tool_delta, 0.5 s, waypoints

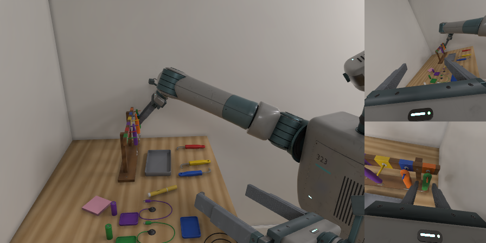R -211 546 1287, -65 76 -6, -8 0 100, 46. L 88 323 402, -62 7 79, 77 28 57, 128. Base. Camera 1495, 0 40 92, 100 -1 0

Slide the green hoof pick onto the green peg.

R509500514500500501500 L500500500 B500500500
